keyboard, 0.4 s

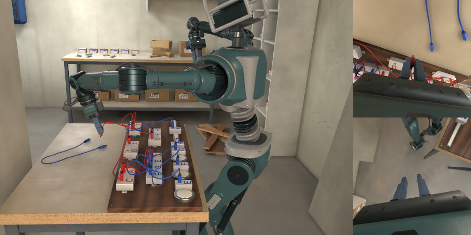R 126 274 1818, 17 96 -22, -80 0 -60, 26. L -290 462 1213, 30 95 7, -21 -1 98, 11. Base. Camera 1432, 1 31 95, 100 -3 0

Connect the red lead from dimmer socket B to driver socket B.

L> d58 f14 s31 i4 q1 l18 x4
